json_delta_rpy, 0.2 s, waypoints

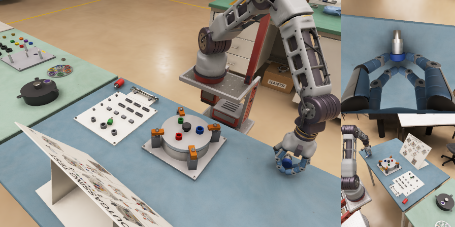R 636 507 23, 3 0 -100, -12 99 0, 32, tips 18 -25 147, 18 23 147, -18 7 147, -18 -7 147. Base. Camera 1277 475 665, -62 -45 -64, -60 80 2

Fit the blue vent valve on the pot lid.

{"arm": {"position": {"x": -0.2, "y": -0.2, "z": 0.3}, "grip": 0.10, "thumb": {"thumb_x": 0.0, "thumb_y": 18.2, "thumb_z": -6.0}, "index": {"index_x": 0.0, "index_y": -25.1, "index_z": -9.5}, "middle": {"middle_x": 0.0, "middle_y": -22.3, "middle_z": -12.5}, "ring": {"ring_x": 0.0, "ring_y": 22.7, "ring_z": -12.5}}}
